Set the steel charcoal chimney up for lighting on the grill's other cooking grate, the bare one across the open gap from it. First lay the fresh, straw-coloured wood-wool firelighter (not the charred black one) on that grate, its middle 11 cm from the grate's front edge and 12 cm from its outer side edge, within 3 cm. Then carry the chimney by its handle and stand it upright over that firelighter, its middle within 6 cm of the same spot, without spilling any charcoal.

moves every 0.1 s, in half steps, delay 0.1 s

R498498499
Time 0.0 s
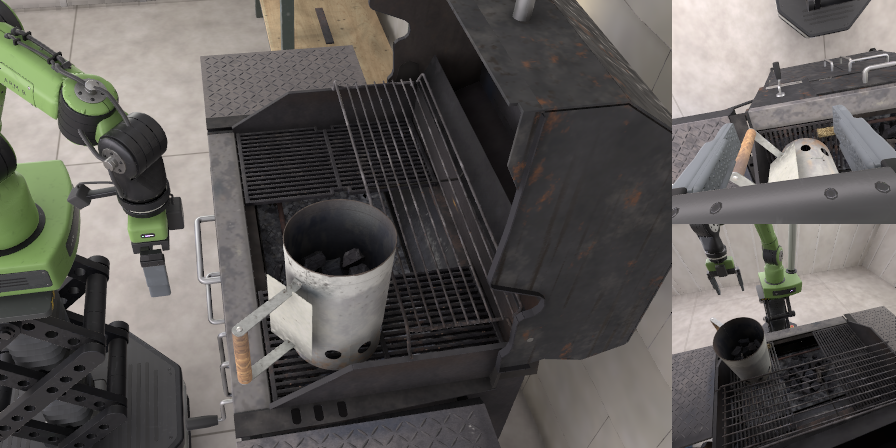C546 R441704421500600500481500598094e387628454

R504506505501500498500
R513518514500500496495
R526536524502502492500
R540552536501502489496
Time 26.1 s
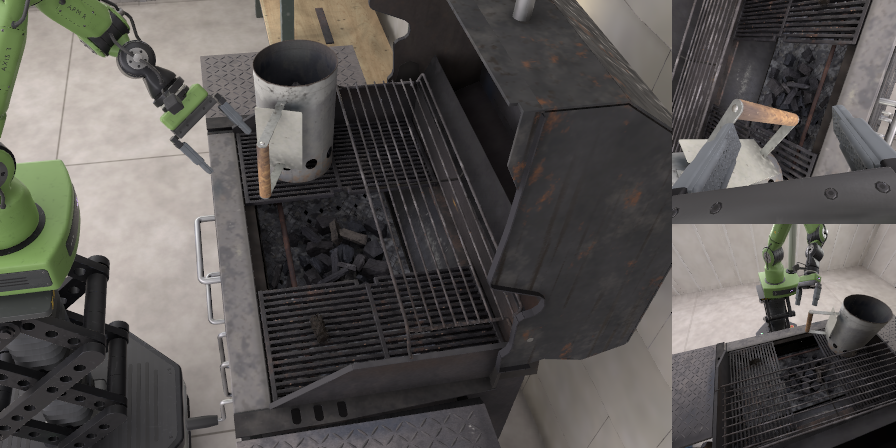C546 R456717505568570477434544440094e381628500

R487472486502500505500
R493486492501500503500
hold
hold
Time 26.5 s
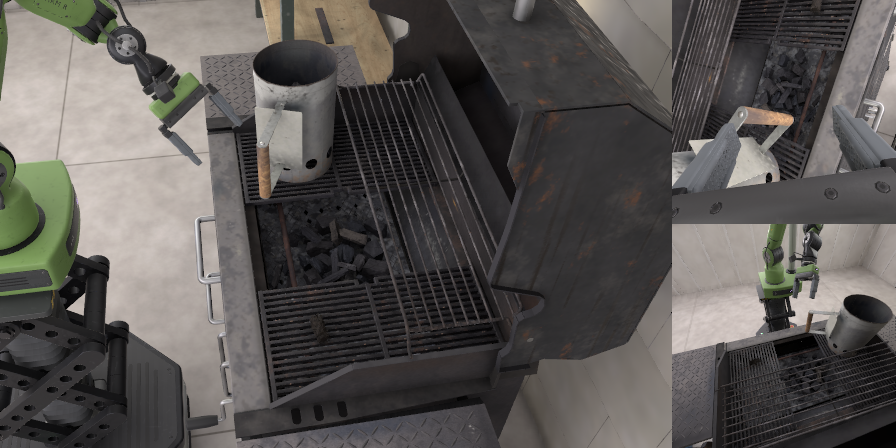C546 R453711502564573478432542440094e376624494

hold
R499498497
R500500496
R501500494
hold
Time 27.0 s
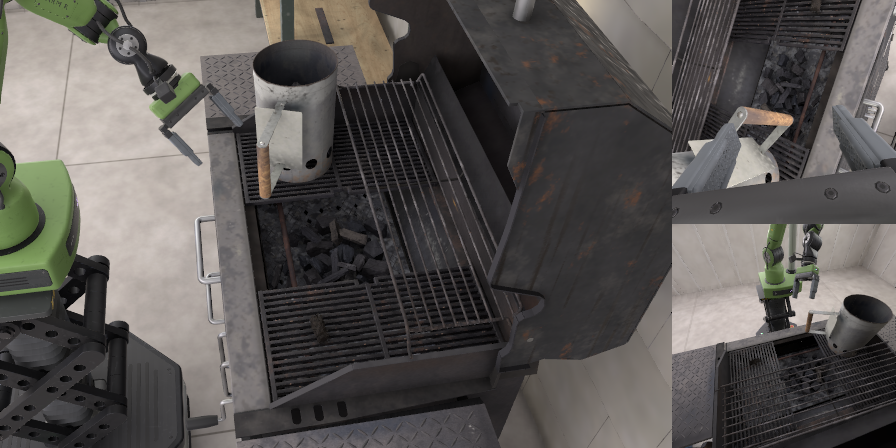C546 R453711502564573478432541440094e376624494

hold
R497498496
hold
hold
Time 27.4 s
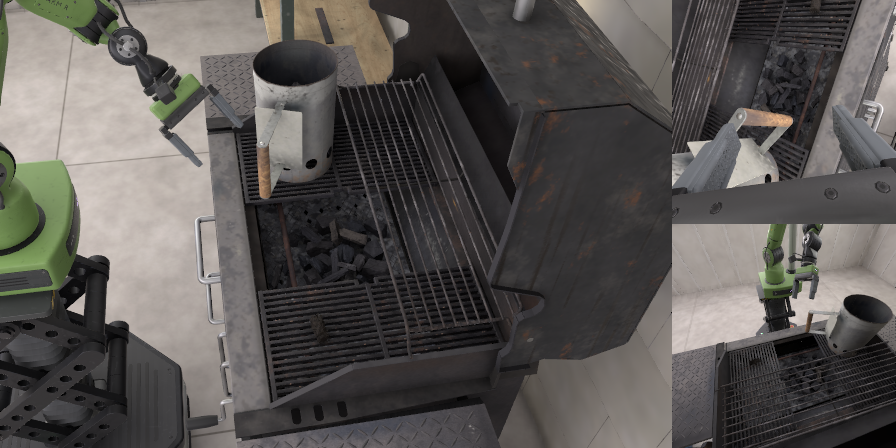C546 R453712502564573478432541440094e376624494

hold
hold
hold
hold
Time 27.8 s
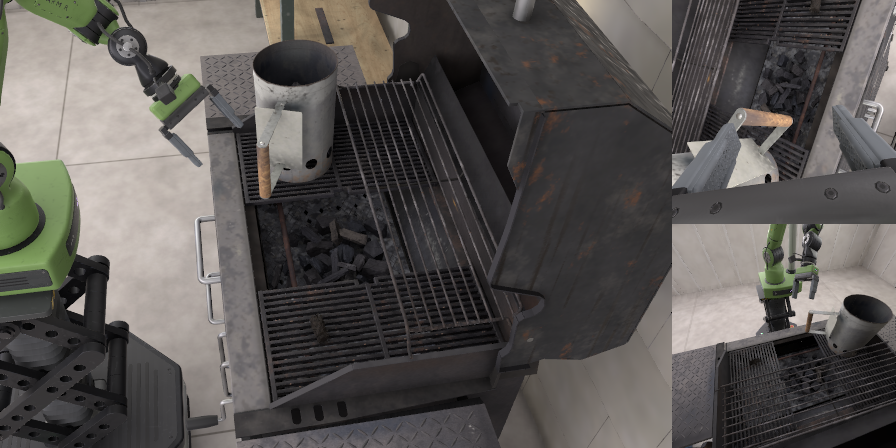C546 R453712502564573478432541440094e376624494

done
